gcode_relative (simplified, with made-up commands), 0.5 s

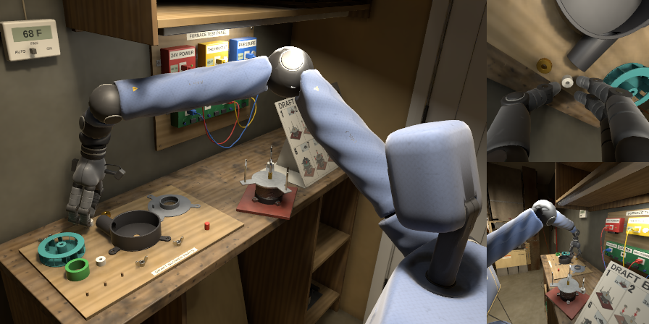R 891 128 40, 10 17 -98, -59 80 8, 26, tips 0 -25 176, 15 24 178, -15 23 178. Base. Camera -30 583 654, 58 -70 -42, -76 -65 4

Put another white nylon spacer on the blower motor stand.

G91 G1 X0.6 Y0.2 Z-5.3 A0.0 B0.0 C0.0 S17.9
M100 (thumb) 0.0 3.9 0.0
M100 (index) 0.0 -5.6 -0.9
M100 (middle) 0.0 -4.1 0.1
